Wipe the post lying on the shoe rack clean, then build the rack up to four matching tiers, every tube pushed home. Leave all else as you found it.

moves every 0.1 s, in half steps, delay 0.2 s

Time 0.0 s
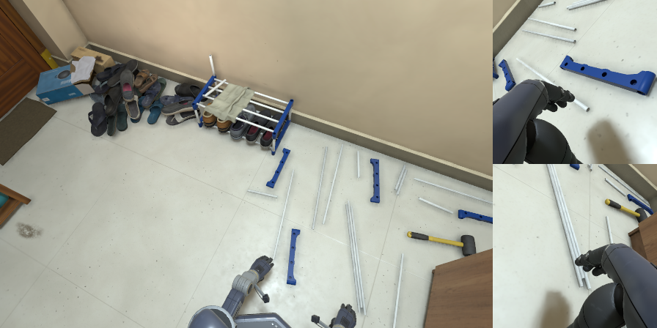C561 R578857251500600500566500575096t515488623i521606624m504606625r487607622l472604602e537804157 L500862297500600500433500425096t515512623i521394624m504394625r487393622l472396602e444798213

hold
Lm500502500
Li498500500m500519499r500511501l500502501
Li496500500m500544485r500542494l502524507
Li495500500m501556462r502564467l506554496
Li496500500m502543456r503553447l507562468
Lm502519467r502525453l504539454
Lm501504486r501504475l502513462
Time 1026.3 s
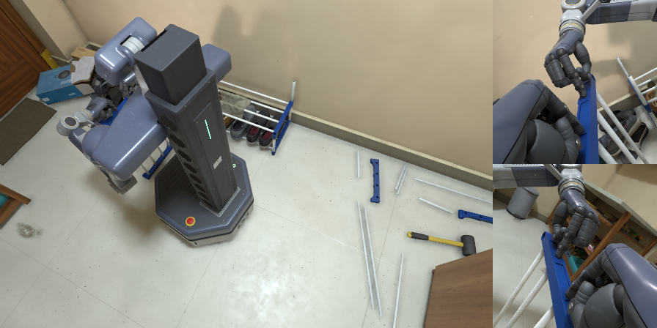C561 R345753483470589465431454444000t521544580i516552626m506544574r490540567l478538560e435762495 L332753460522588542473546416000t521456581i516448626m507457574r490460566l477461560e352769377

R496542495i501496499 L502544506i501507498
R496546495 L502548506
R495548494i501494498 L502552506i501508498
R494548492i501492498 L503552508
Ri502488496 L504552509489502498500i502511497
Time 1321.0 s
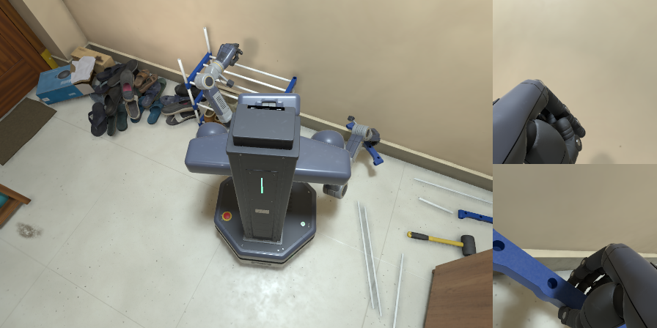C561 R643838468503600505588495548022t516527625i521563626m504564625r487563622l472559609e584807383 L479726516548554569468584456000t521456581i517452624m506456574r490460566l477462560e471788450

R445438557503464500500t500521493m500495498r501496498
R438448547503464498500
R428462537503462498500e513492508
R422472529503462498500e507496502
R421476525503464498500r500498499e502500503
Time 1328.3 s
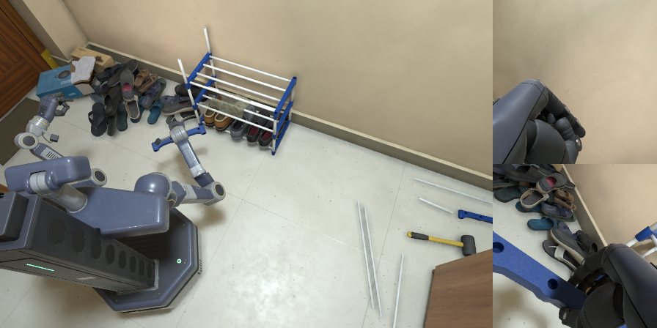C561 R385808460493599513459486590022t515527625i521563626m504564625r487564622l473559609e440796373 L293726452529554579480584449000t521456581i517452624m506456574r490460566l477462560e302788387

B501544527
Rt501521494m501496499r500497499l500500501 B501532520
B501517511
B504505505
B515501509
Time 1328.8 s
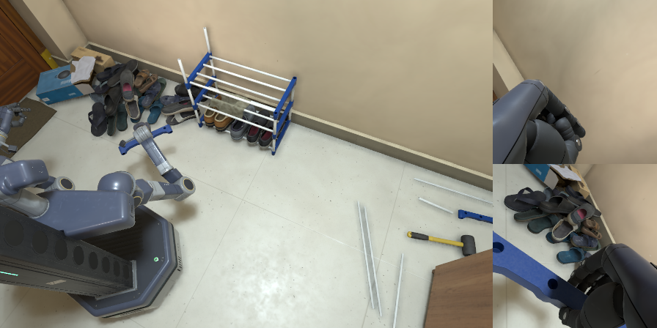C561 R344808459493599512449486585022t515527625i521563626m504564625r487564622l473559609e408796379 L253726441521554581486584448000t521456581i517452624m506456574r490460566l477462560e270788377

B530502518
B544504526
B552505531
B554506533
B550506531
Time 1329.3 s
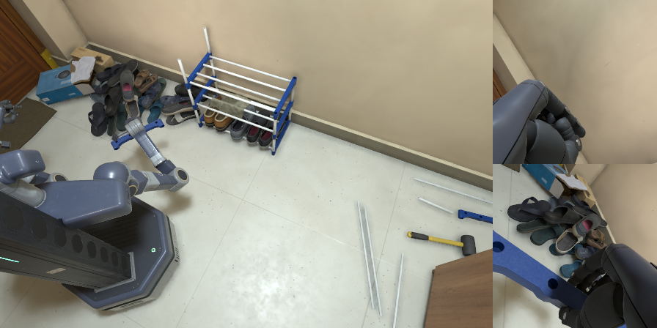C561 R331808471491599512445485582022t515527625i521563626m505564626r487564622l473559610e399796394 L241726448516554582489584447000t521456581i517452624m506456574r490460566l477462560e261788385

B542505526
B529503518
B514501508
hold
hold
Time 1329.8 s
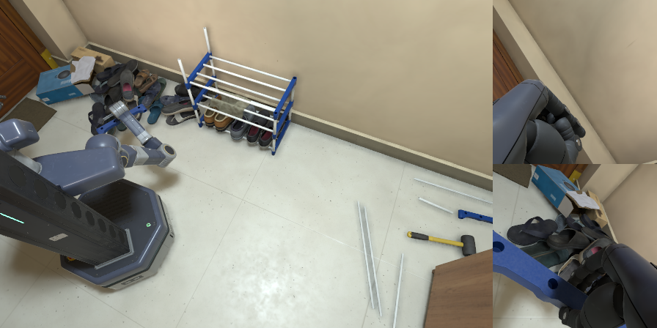C561 R305808494490599510436486576022t515527625i521563626m505564626r487564622l473559610e381796425 L218726461507555583495584446000t521456581i517452624m506456574r490460566l477462560e245787401

hold
hold
hold
hold
R502498503498506501500
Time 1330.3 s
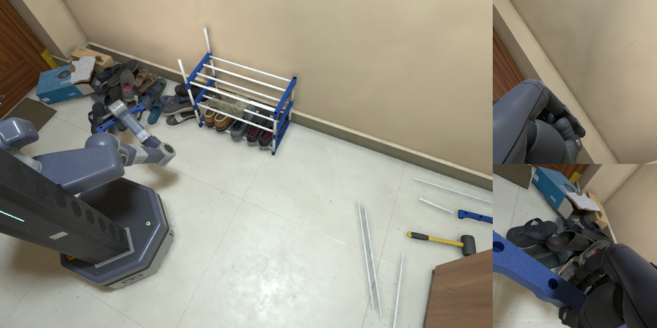C561 R305808494490599511436486576022t515527625i521563626m505564626r487564622l473559610e381796425 L218726461507554584495584446000t521456581i517452624m506456574r490460566l477462560e244788401

R504500509495512504500
R508502517493520508500
R510504523492526509500
R512502529492532509500
R512504529489534508500
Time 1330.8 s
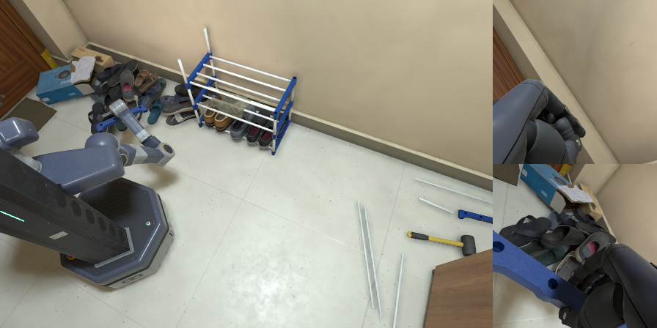C561 R306809497487599508446486583022t515527625i521563626m505564626r487564622l473559610e380796425 L218726462507554584495584446000t521456581i517452624m506456574r490460566l477462560e244788401

R512504529488534511500
R513504530490534510500
R515506526489534508500
R514508522489534508500
R514514519489534508500e492498506
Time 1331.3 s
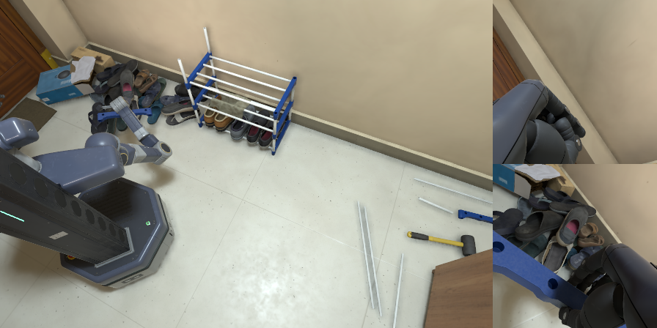C561 R309810505480598502476493597022t515527625i521563626m505564626r487564622l473559610e376796428 L218726462507554584495584446000t521456581i517452624m506456574r490460566l477462560e244788401

R515518516487534510500e492500503
R515520514489532508500e490504500
R514522509489532508500e489506498
R516522508487534510500e490504500
R517524510486534508500
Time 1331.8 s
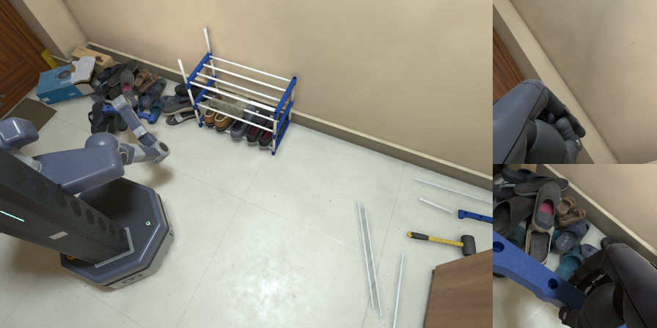C561 R313815510471596499508504600022t515527625i521563626m505564626r487564622l473559610e373796429 L218726462507554584495584446000t521456581i517452624m506456574r490460566l477462560e244788401

R516524508488534507500
R516524505488534507500
R517530500488534507500
R519534496488534504500
R518536491487534502500
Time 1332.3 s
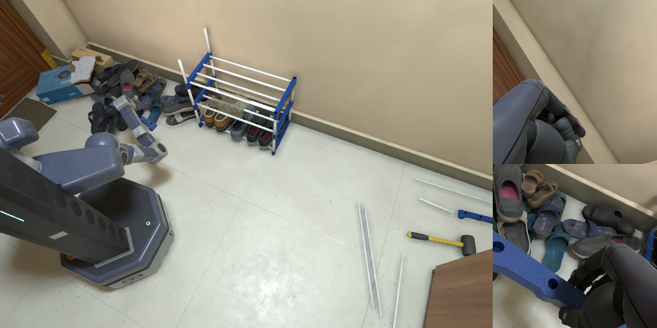C561 R317823512463593498539518590022t515527625i521563626m505564626r487564622l473559610e370798429 L218726462507554584495584446000t521456581i517452624m506456574r490460566l477462560e244788401

R519538488487534502500
R519540488487534502500
R518538487487534502500t502521494m500495498r501496498
R519538486487536500500
R521540484487534500500e494502499
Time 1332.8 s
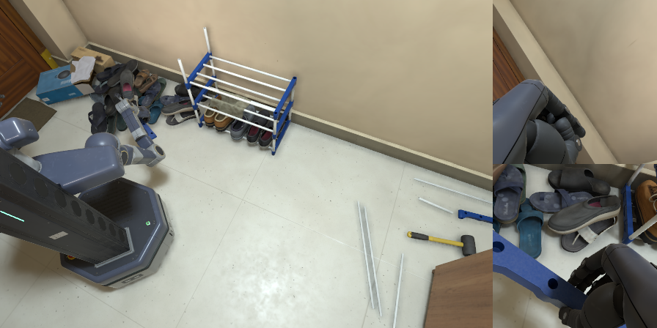C561 R322834509459591499565530570022t515527625i521563626m505564626r487564622l473559610e366800427 L218726462507554584495584446000t521456581i517452624m506456574r490460566l477462560e244788401

R520542480487534500500r500498499e498502497
R522542473488534497500
R522544466488534494500
R523544465487534492500
R524544462487534492500
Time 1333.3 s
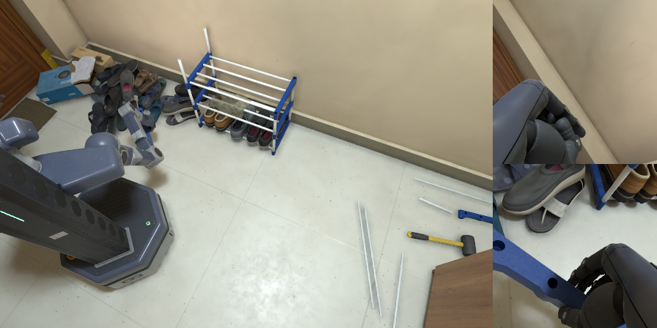C561 R328845504461592501584536541022t516527625i521564626m504564625r487563621l473559610e364801425 L218726462507554584495584446000t521456581i517452624m506456574r490460566l477462560e244788401

R523544460488534491500
R523544460488534491500
R524544459488534491500
R526542455489532488500
R527538449488530484500
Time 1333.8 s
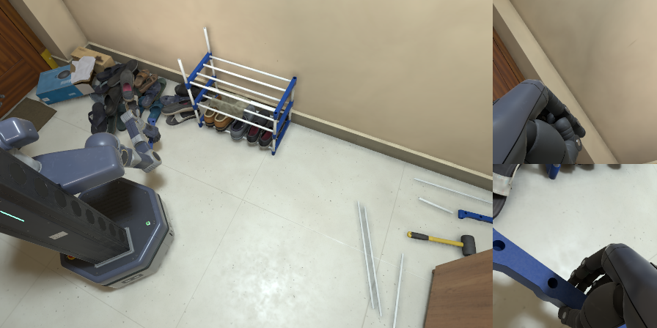C561 R335860492469595502595531503022t516527625i521564626m504564625r487563621l473559610e361804420 L218726462507554584495584446000t521456581i517452624m506456574r490460566l477462560e244788401

R528536444491530482500t500520494
R528536441493530480500
R530536440490530480500
R529534443490530480500
R526538448491526482500e499502496
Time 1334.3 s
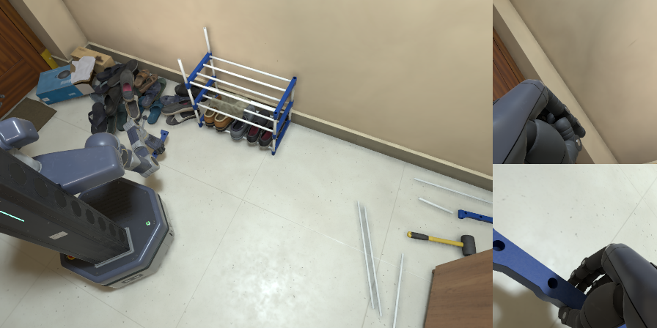C561 R343870478484599501596516476022t516527625i521564626m504564625r487563621l473559610e359806415 L218726461507554584495584446000t521456581i517452624m506456574r490460566l477462560e244788401

R522542456494522485500
R515550471496516491500
R508554484498508494500
R504548495
R500540497
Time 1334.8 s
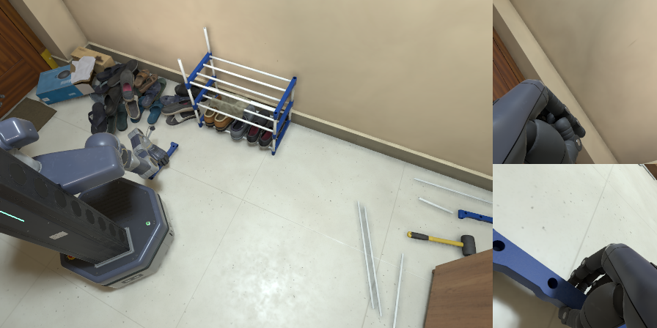C561 R349882466497600496590501456022t516527625i521564626m504564625r487563621l473559610e358807414 L218726461507554584495584446000t521456581i517452624m506456574r490460566l477462560e244788401

R499526498
R498512501
R501504502
R500500500
hold
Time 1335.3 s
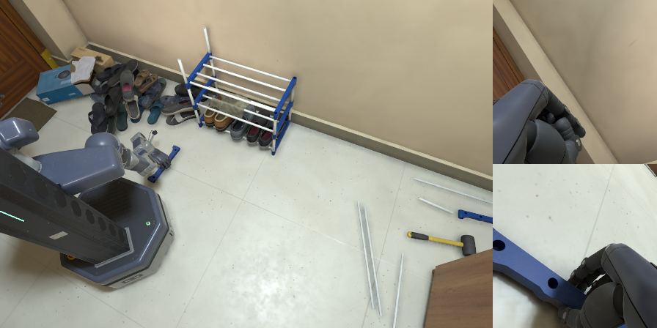C561 R349891466498600496590500456022t516527625i521564626m504564625r487563621l473559610e356806417 L218726462507554584495584446000t521456581i517452624m506456574r490460566l477462560e244788401

hold
Rt500510497i500494498m500497499r500499500
Rt499500500i500499500m500499500r500500501
Rt500498500i500502500m500502500r500502500l500502500
Rt500498500i500503500m500503500r500503500l500503500
Rt500497500i500504500m500504500r500504499l500505500
Rt500494500i500508500m500508500r500508500l500508500
R500500500t500488500i500514500m500514500r500514500l500517500
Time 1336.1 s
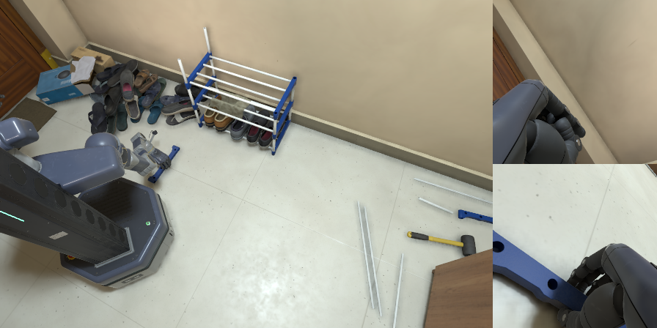C561 R349891466498600496590500456026t516524625i521566626m504566626r487565622l473561610e356806417 L218726462507554584495584446000t521456581i517452624m506456574r490460566l477462560e244788401

Rt500491500
Rl500513499
Rl500507499
hold
Rl500502500
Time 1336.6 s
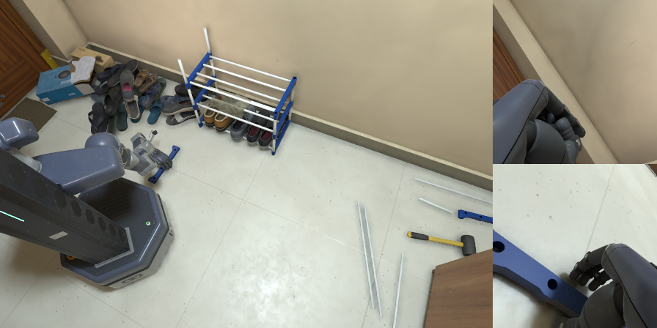C561 R349891466498600496590500456052t515514625i521580626m504580626r487580621l473579609e355806417 L218726462507554584495584446000t521456581i517452624m506456574r490460566l477462560e244788401

hold
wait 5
R500492500
R500480500
R500460500
R500442500
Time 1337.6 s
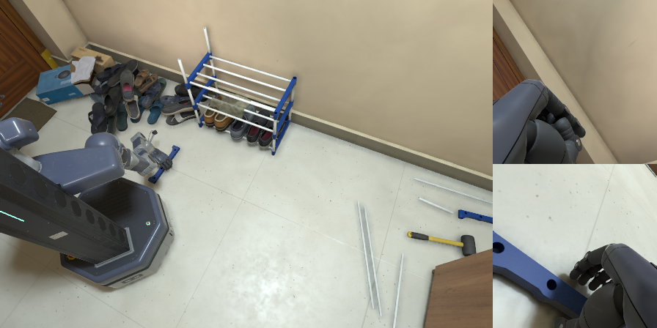C561 R349890466498600496590500456053t515513625i521581626m504581626r487580621l473583609e356806417 L218726462507554584495584446000t521456581i517452624m506456574r490460566l477462560e244788401

R502432499
R502428499
R500436500
R501454502
R500474500
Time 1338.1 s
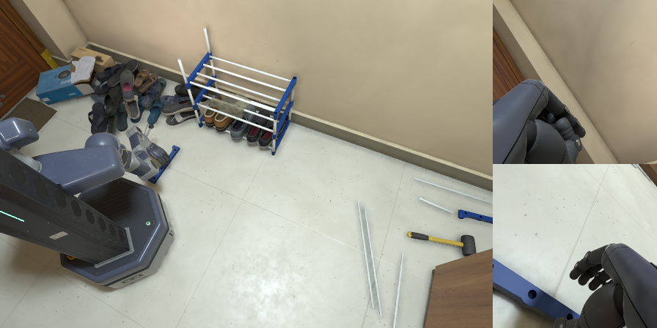C561 R349873466498600496590500456053t515513625i521581626m504581626r487580621l473583609e358808412 L218726461507554584495584446000t521456581i517452624m506456574r490460566l477462560e244788401

hold
R500496500
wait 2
Ri500501500m500499499
Rt500494501i499507501m500489495r500494499l500498500
Rt500485500i497516500m500473481r501474487l502483498
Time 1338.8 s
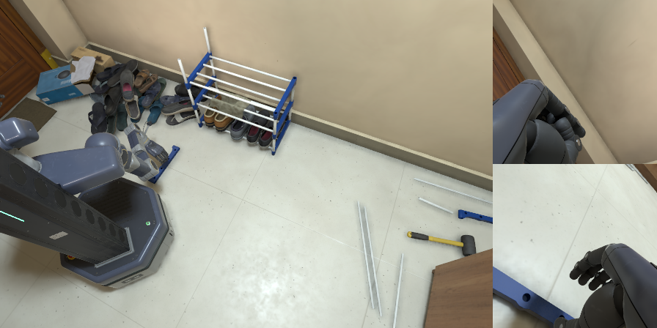C561 R349868466498600496590500456053t515513625i521581626m504581626r487580621l473583609e358808411 L218726462507554584495584446000t521456581i517452624m506456574r490460566l477462560e244788401

Rt500479499i495519499m501467462r502463468l506461483
Rt500481497i496518497m502476457r503468452l506458461
Rt500488498i497510498m502489469r502484462l504473457
Rl501493469
Rm500499495l500501489
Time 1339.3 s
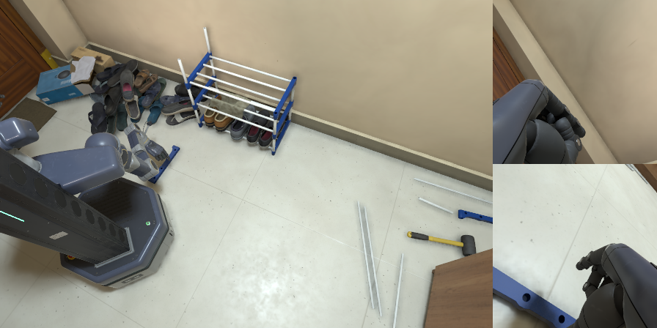C561 R349868466498600496590500456070t515490623i516605624m506544579r490540576l479537574e358808411 L218726462507554584495584446000t521456581i517452624m506456574r490460566l477462560e244788401

Rr500500498l500501497
Rr500500498l501500498 B498498499
Ri500502499r500501496l500501497 B494491495
B489482489
Rr500500498 B483472483
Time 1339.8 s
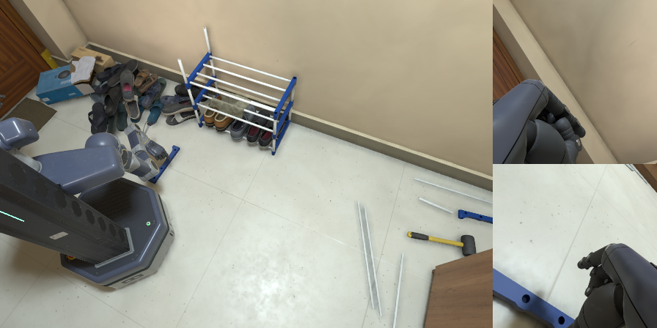C561 R351868466498600496590500456071t515488623i515604624m506543574r490539569l479538562e359808411 L219726462507554584495584446000t521456581i517452624m506456574r490460566l477462560e245788401

Ri500503499r500500499 B477464479
B473457475
B469452471
B467448469
B465446468
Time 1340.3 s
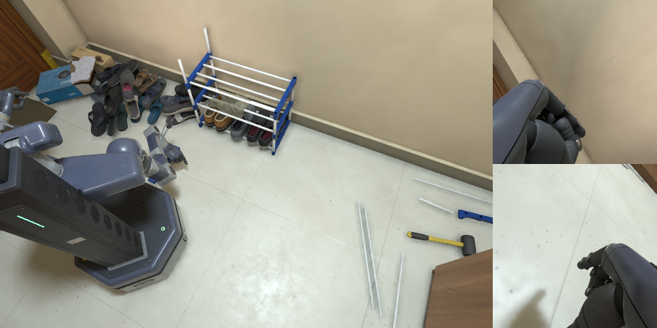C561 R381868459498600496586500449071t515488623i515604624m506543574r490540566l478539560e382808404 L249726465514554583490584447000t521456581i517452624m506456574r490460566l477462560e267788402

B465446467
B466447468
B468450470
B470454473
B474460476
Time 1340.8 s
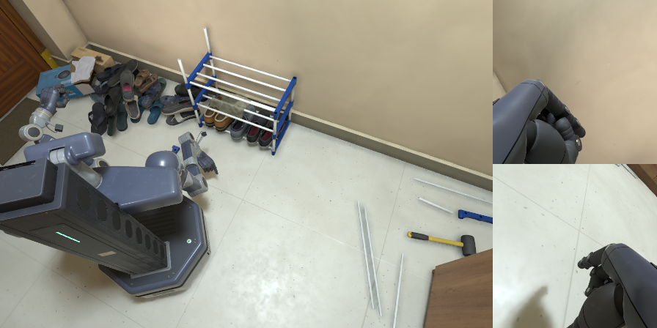C561 R428868442497600497579500439071t515488623i515604624m506543574r490540566l478539560e422808388 L299726465524554580484584448000t521456581i517452624m506456574r490460566l477462560e308788401

B480468480
B486477486
B491486492
B496493496
B498493496
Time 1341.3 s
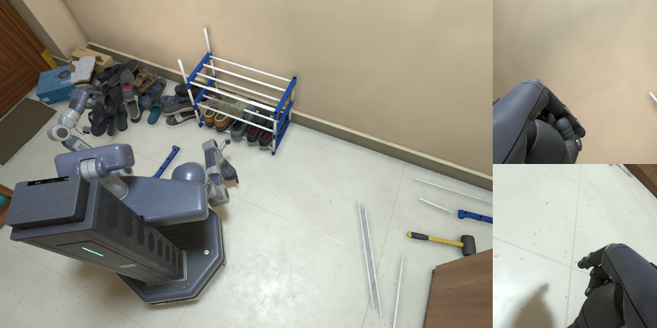C561 R456868430497600497574500433071t515488623i515604624m506543574r490540566l478539560e449808375 L329726462530554578480584449000t521456581i517452624m506456574r490460566l477462560e336788397

B496484492
B493473486
B489462481
B487454476
B485447472
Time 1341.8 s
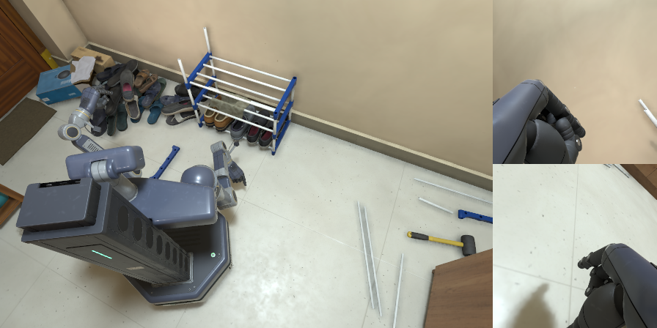C561 R469868426497600497572500430071t515488623i515604624m506543574r490540566l478539560e458808371 L342726462533554577478584450000t521456581i517452624m506456574r490460566l477462560e347788396

B483442470
B482439469
B481438468
B482439468
B483442469
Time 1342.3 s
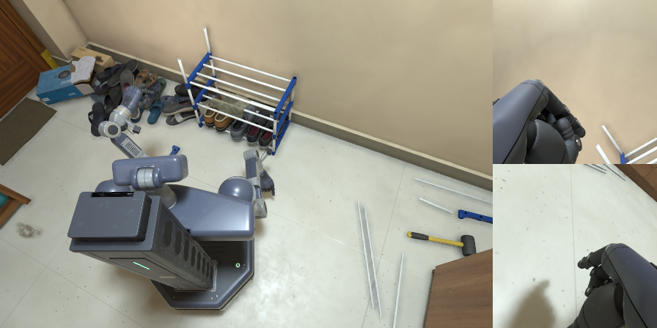C561 R511868410497600497564500423071t515488623i515604624m506543574r490540566l478539560e493808358 L390726460541554573473584453000t521456581i517452624m506456574r490460566l477462560e384788395

B484447472
B486454475
R500498500500500500500 B489462480
B492471485
B495481490
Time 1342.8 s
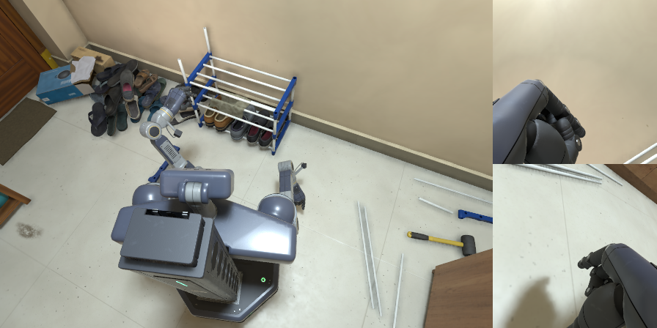C561 R549868390496600498555500416071t515488623i515604624m506543574r490540566l478539560e527808340 L434726453549554568468584456000t521456581i517452624m506456574r490460566l477462560e423788389

B498492495
hold
hold
R508502501502496503500t500507501i500493501 B500500500
R518508501506492508500t500511501i500488501
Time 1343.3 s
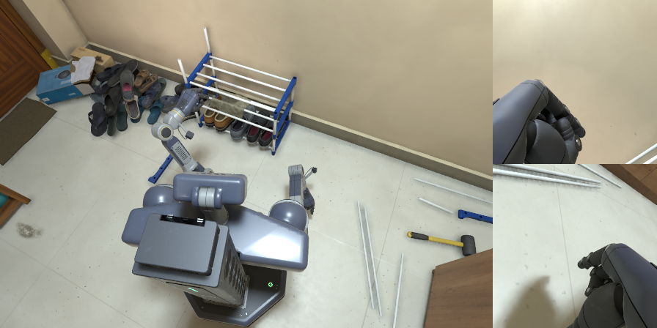C561 R558868386496600498553500415071t515488623i515604624m506543574r490540566l478539560e536808334 L444726452550554567467584457000t521456581i517452624m506456574r490460566l477462560e434788386

R532514503511488514500t500512501i500488501
R544520505514484519500t500511498i500493499
R551524504517480522500t500511492i500492490
R557524502519476521500t500513484i500490485
R563520497519474518500t500511484i500489483
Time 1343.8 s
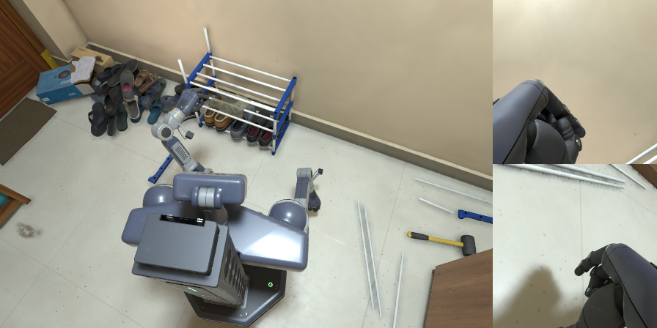C561 R566872387483598505561515422049t516503624i515590625m506543574r490540566l478539560e537808331 L444726451550554567467584457000t521456581i517452624m506456574r490460566l477462560e434788386

R568518491520474513500t501511489i501490490
R575516483520472507500t501512496i501490496
R579516475520472503500t501510499i501490499
R585514466518472497500t500503500i501495500
R589510455517470492500i501496500
